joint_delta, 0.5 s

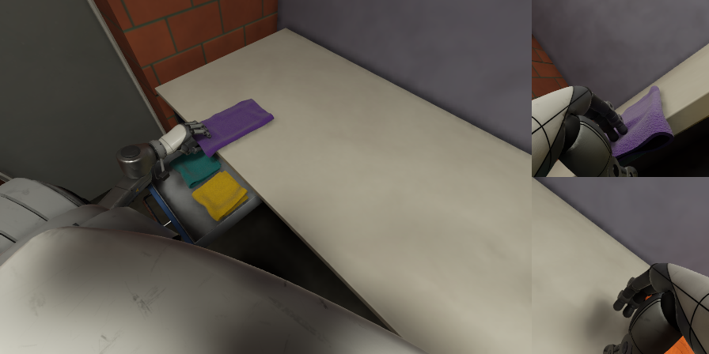R joints 61 127 -92 117 -105 27 -135, 373 -591 1003, 0 0 -100, 91 -41 0, 46, tips 14 20 134, 25 82 135, 6 82 135, -11 82 131. L joints -19 36 8 92 -58 28 90, 499 458 821, 61 -19 -77, -74 23 -64, 43, tips 14 -21 134, 25 -80 135, 7 -80 136, -11 -80 131. Torso joints 747. Base. Head 25 58. Camera 114 28 1431, 48 22 -85, 42 -91 0

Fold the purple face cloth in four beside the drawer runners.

R500500500500500501500499t500501500i500500500m500500500r500500500 L503534478510485472543484t502492500i500510500m500509500r500509500 B500500500 E500500
